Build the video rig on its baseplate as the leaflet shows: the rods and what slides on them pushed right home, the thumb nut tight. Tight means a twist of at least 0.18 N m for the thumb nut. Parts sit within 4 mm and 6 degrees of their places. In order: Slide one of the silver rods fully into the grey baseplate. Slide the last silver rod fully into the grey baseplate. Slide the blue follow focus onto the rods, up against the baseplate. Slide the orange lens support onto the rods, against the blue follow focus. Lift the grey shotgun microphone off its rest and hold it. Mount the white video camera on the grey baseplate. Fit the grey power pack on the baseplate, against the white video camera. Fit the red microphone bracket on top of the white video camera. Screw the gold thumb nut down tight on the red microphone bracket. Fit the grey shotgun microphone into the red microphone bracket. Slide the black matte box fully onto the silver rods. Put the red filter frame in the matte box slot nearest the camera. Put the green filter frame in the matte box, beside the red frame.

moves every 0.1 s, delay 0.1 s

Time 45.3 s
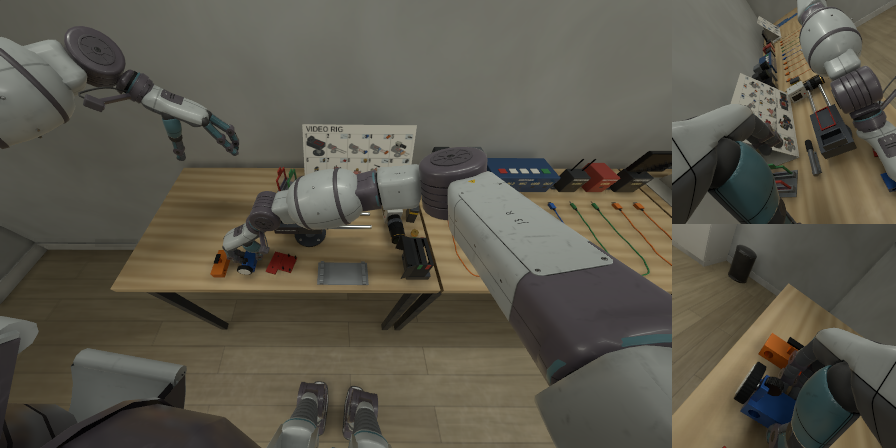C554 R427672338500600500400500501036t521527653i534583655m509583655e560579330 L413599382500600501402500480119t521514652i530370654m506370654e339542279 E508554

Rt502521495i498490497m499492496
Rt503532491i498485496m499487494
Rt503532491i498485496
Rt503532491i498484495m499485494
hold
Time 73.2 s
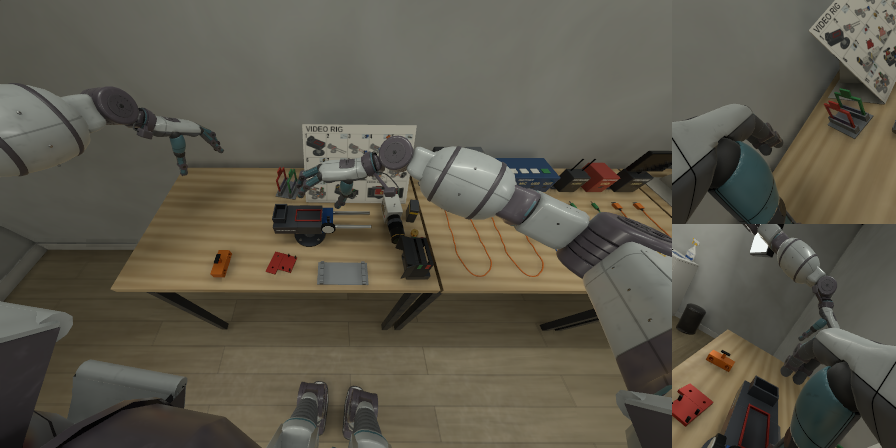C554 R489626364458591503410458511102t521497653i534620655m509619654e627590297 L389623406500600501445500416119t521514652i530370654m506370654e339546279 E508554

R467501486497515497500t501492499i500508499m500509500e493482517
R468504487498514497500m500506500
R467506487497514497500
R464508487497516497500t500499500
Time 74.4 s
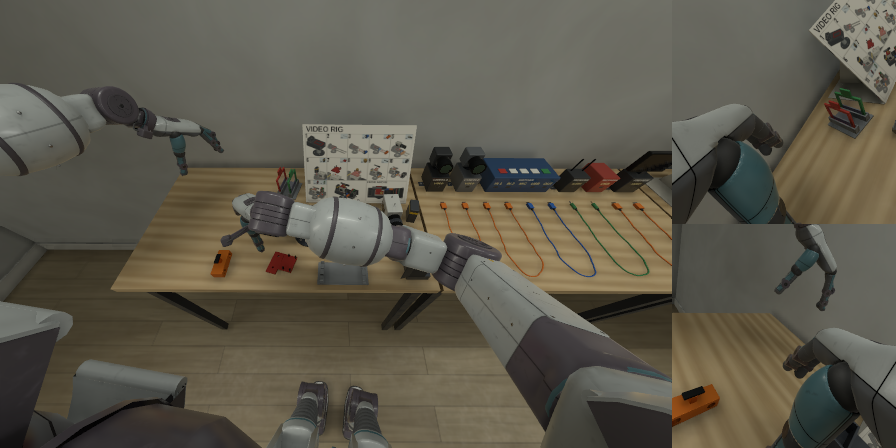C554 R435641345479598506452485586119t522486652i534630654m509630655e576618306 L389624406500600500445500416119t521514652i530370654m506370654e339546279 E508554

R443524479492527499500e422500502
R447524480492525500500e429492504
R456525484494521501500e441500492
R469526488495516501500e456510483
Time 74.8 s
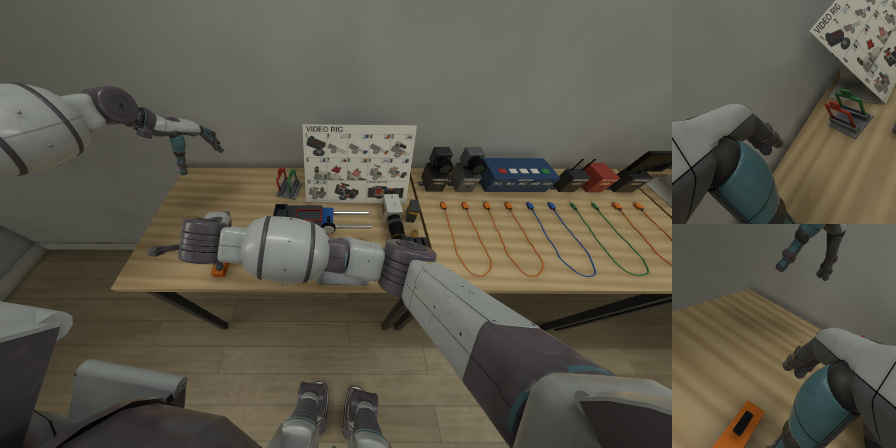C554 R412651337480598501488497599119t522486652i534630654m509630655e543621305 L389623406500600501445500416119t521514652i530370654m506370654e339546279 E508554

R482522493497509500500e474509485
R492518496499504500500e489506491
R498511499
hold
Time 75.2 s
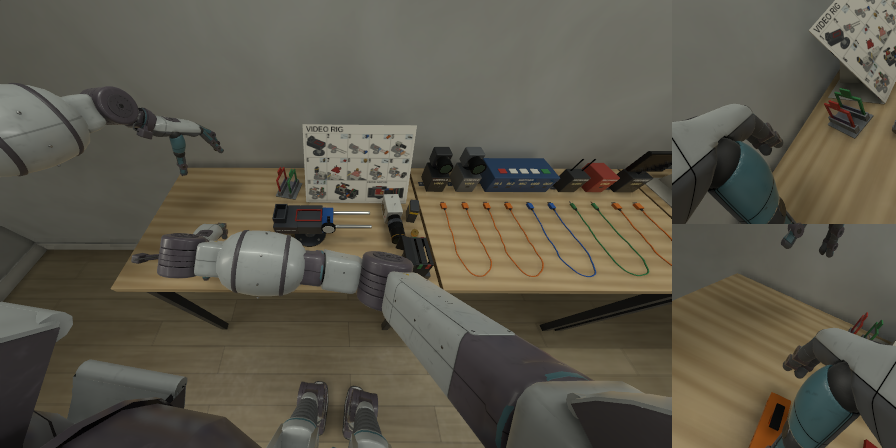C554 R405660334480598500501500600119t522486652i534630654m509630655e530625299 L389623406500600501445500416119t521514652i530370654m506370654e339546279 E508554

R500500500
hold
R500502499t500504501i500496501m500497500
R499510499t500507502i500493501m500495500
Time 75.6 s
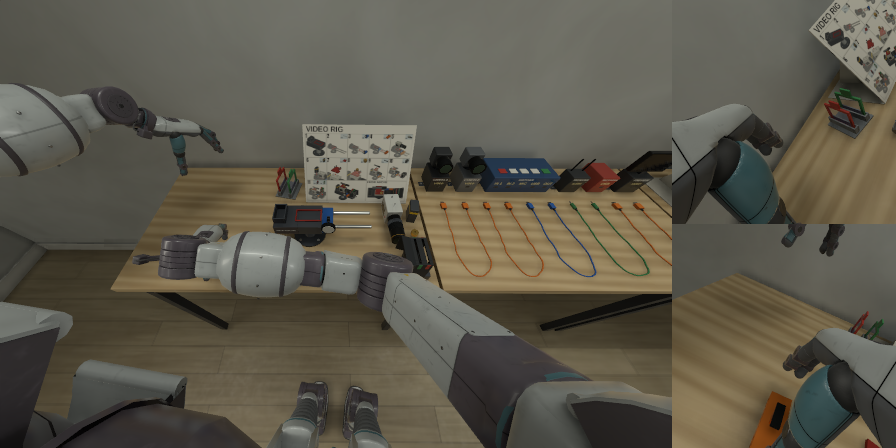C554 R404660334479598500501500600119t522486652i534629654m509630655e530625298 L389623406500600500445500416119t521514652i530370654m506370654e339546279 E508554

R499519499499500500500t500507501
R500526500t500505501i500496500m500495500
R500527501t500503500i500496500m500495500e503506494
R500522500i500496500m500495500e503504496
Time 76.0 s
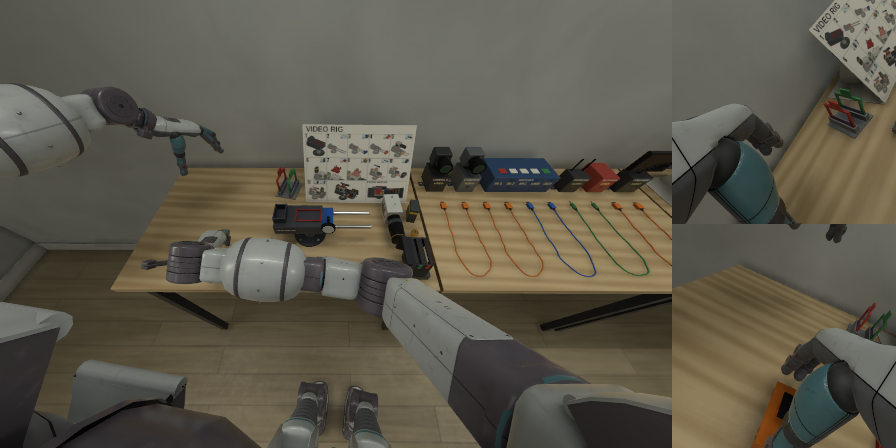C554 R404669334480598499501501600109t522494653i533621655m509624655e530627296 L389624406500600500445500416119t521514652i530370654m506370654e339546279 E508554

R500514500i500496500m500495500
Ri500496500m500495500
Rt500497499i500496500m500495500
R501500500t500494499i500496500m500495500
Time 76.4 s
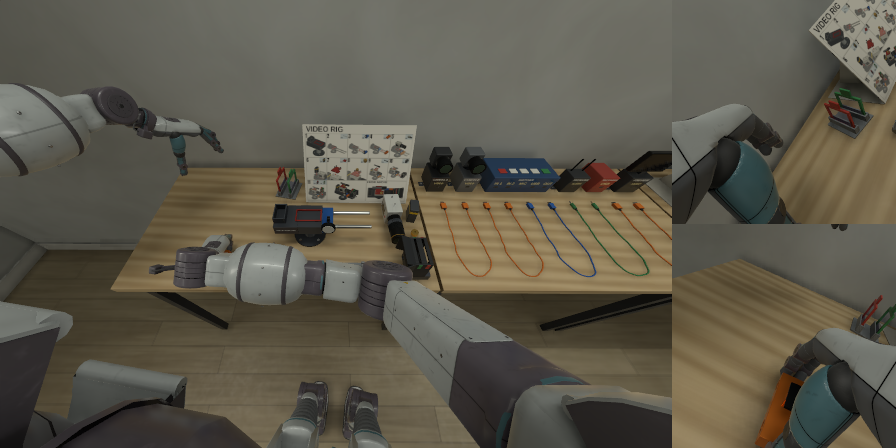C554 R404673334479598499501501600100t522496654i533615655m509617655e531628295 L389623406500600501445500416119t521514652i530370654m506370654e339546279 E508554

Ri500497500m500495500
Ri500496500m500495500
Ri500501500m500495500
Rm500495500
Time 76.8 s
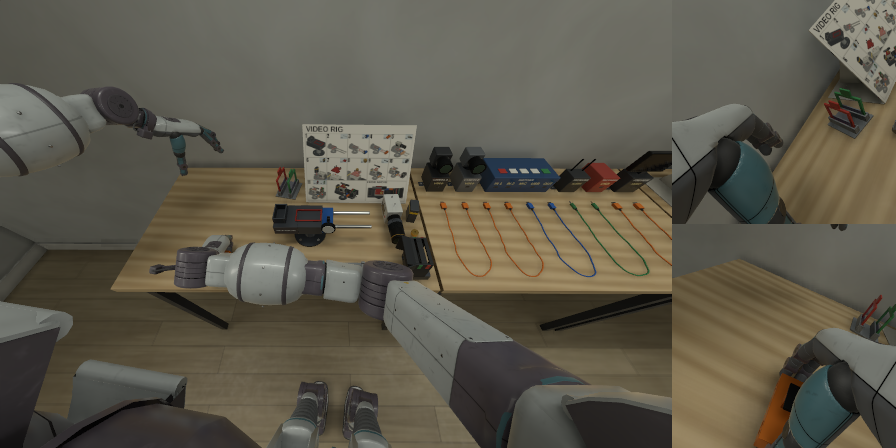C554 R404674334479598499501501600101t522490653i533611655m509611655e531628295 L389624406500600500445500416119t521514652i530370654m506370654e339546279 E508554

Rt500501500i500501500m500499500
Rt500510502i500494500m500497499
Rt500523504i500488500m500491499
Rt500534503i499483500m500485498
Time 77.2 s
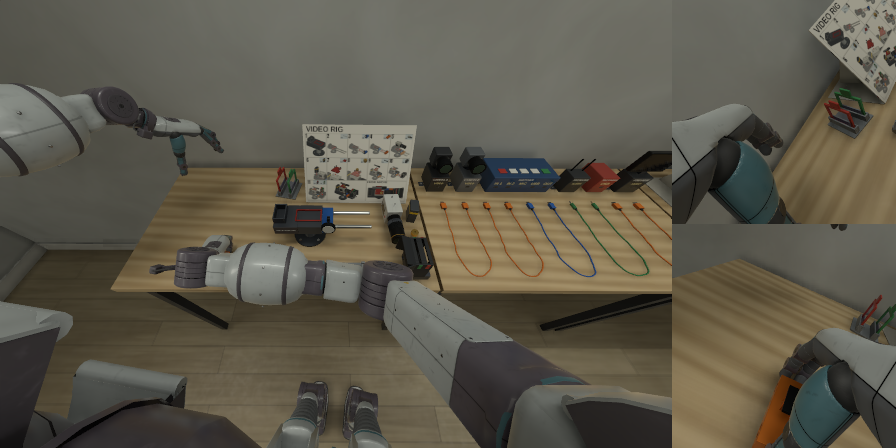C554 R404674334479598499501501600092t522496654i533609655m509607654e531628295 L389624406500600500445500416119t521514652i530370654m506370654e339546279 E508554

Rt501530501m500485498
Rt501529500i499485499m499483497
Ri499484499
hold
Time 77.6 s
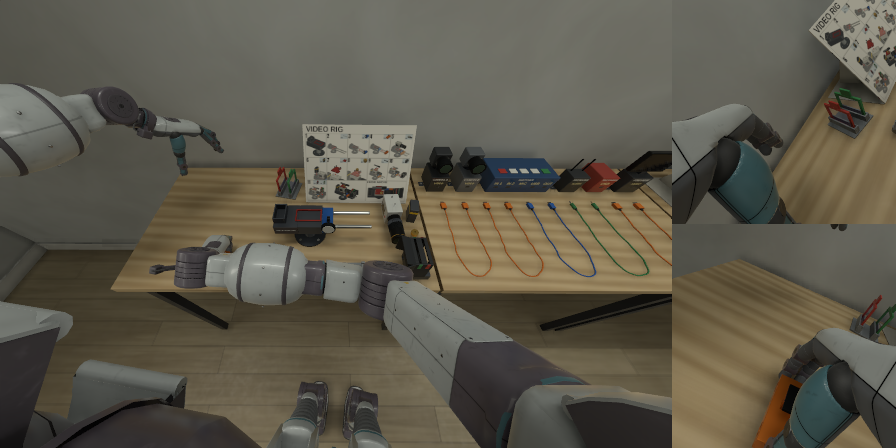C554 R404674334479598499501501600084t522502655i533607655m509607654e531628295 L389623406500600500445500416119t521514652i530370654m506370654e339546279 E508554

hold
R500493500
R501486500
R505476501
R512469503e510493511
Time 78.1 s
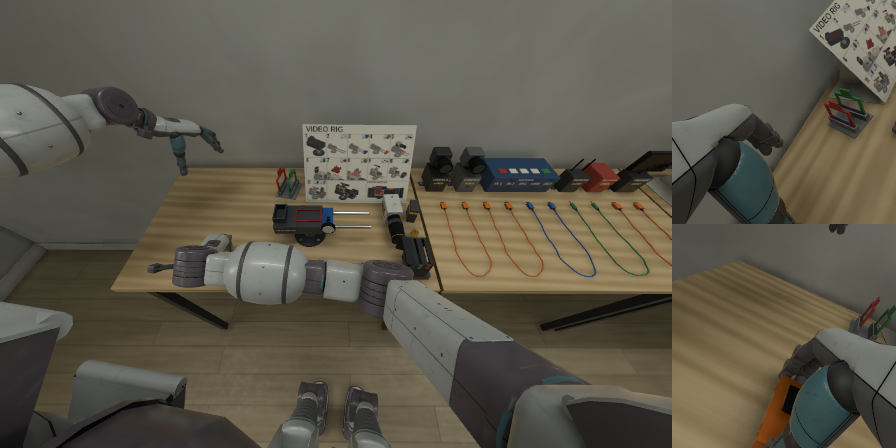C554 R405671334479598499501501600084t522502655i533606655m509606654e531628295 L389623406500600501445500416119t521514652i530370654m506370654e339546279 E508554

R524464506e521489517
R535462510e534478528
R543461512e542470534
R546461512500500500500e546465535
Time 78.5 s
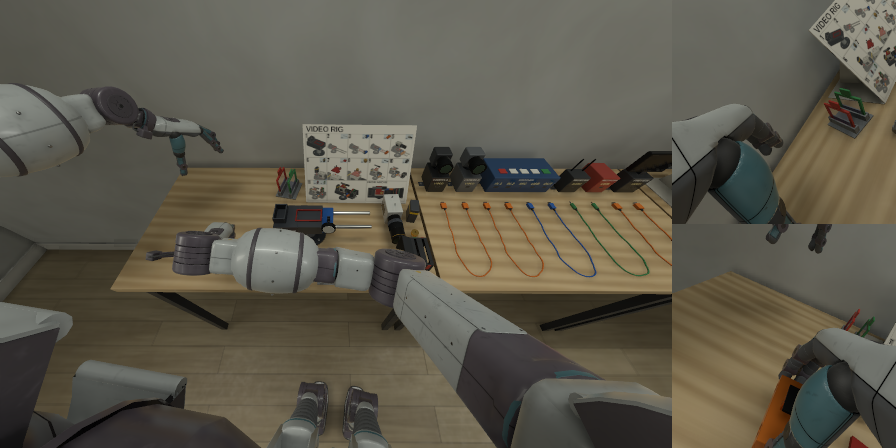C554 R414657336479598500501500600084t522502655i533606655m509606654e540623303 L389623406500600501445500416119t521514652i530370654m506370654e339546279 E508554

R547462511e545472526
R547462512e543479516
R548466512e543484509
R549471513e545486505
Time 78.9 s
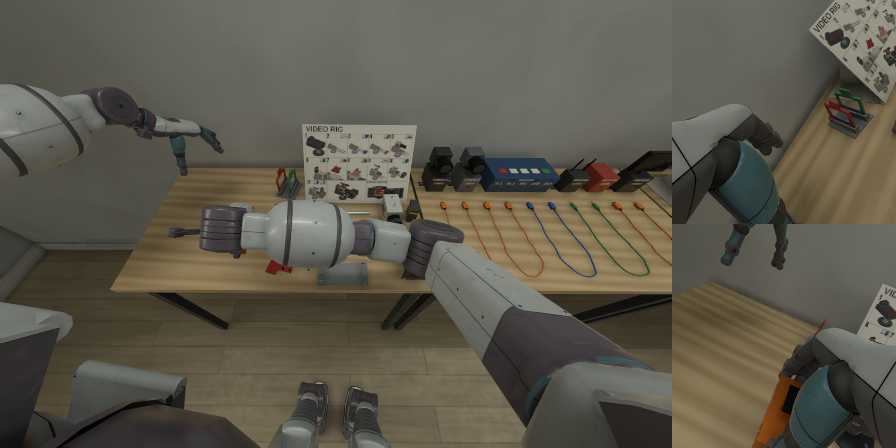C554 R433640341478598500501500600084t522502655i533606655m509606654e559612313 L389624406500600500445500417119t521514652i530370654m506370654e339546279 E508554

R553481514e550489499
R557490515t499528500e556491494
R560494516e559491490
R560496515e558494484
